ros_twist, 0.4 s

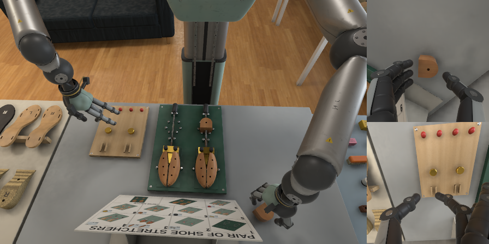R 372 -432 136, 0 0 -100, -1 100 0, 30, tips 0 -25 145, 23 103 129, 0 23 147, -23 98 133. L 649 205 58, 0 1 -100, 83 56 0, 62, tips 0 41 145, 23 -39 147, 0 -39 147, -23 -39 147. Base. Camera 814 -42 775, -57 -5 -82, -5 100 -2

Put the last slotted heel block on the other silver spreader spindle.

right_twist: {linear: {x: 0.000, y: 0.000, z: 0.000}, angular: {x: 0.00, y: 0.00, z: 0.00}}
right_gripper: {position: 0.030}
right_thumb: {thumb_x: 0.000, thumb_y: 0.000, thumb_z: 0.000}
right_index: {index_x: 0.000, index_y: 0.000, index_z: 0.000}
right_middle: {middle_x: 0.000, middle_y: 0.000, middle_z: 0.000}
right_ring: {ring_x: 0.000, ring_y: 0.000, ring_z: 0.000}
left_twist: {linear: {x: -0.001, y: 0.000, z: 0.023}, angular: {x: 0.00, y: 0.00, z: 0.00}}
left_gripper: {position: 0.063}
left_thumb: {thumb_x: 0.000, thumb_y: 0.000, thumb_z: 0.000}
left_index: {index_x: 0.000, index_y: 0.000, index_z: 0.000}
left_middle: {middle_x: 0.000, middle_y: 0.000, middle_z: 0.000}
left_ring: {ring_x: 0.000, ring_y: 0.000, ring_z: 0.000}
cmd_vel: {linear: {x: 0.000, y: 0.000}, angular: {z: 0.000}}
